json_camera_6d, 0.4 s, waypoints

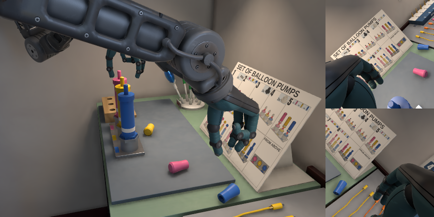R 123 71 541, 0 92 39, 86 -20 48, 26, tips 15 26 125, 24 67 126, 6 68 125, -10 40 66. L -117 -109 881, 1 92 39, -100 1 0, 64, tips 15 -7 124, 24 -86 126, 6 -87 125, -10 -41 66. Base. Camera 1285, -1 -92 -38
{"right": {"position": [0.123, 0.071, 0.541], "rotation": [-0.519, -0.329, 0.789, 0.855, -0.201, 0.478], "gripper": 0.026, "thumb": [0.015, 0.026, 0.125], "index": [0.024, 0.067, 0.126], "middle": [0.006, 0.068, 0.125], "ring": [-0.010, 0.040, 0.066]}, "left": {"position": [-0.117, -0.109, 0.881], "rotation": [0.002, 0.392, -0.920, -1.000, 0.007, 0.001], "gripper": 0.064, "thumb": [0.015, -0.007, 0.124], "index": [0.024, -0.086, 0.126], "middle": [0.006, -0.087, 0.125], "ring": [-0.010, -0.041, 0.066]}, "base": [0.000, 0.000, 0.000]}

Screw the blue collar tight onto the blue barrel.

{"right": {"position": [0.123, 0.071, 0.541], "rotation": [-0.519, -0.329, 0.789, 0.855, -0.201, 0.478], "gripper": 0.026, "thumb": [0.015, 0.026, 0.125], "index": [0.024, 0.068, 0.126], "middle": [0.006, 0.068, 0.125], "ring": [-0.010, 0.040, 0.066]}, "left": {"position": [-0.115, -0.101, 0.879], "rotation": [0.049, 0.383, -0.922, -0.999, 0.025, -0.043], "gripper": 0.065, "thumb": [0.015, -0.006, 0.124], "index": [0.024, -0.087, 0.126], "middle": [0.006, -0.087, 0.125], "ring": [-0.010, -0.041, 0.066]}, "base": [0.000, 0.000, 0.000]}
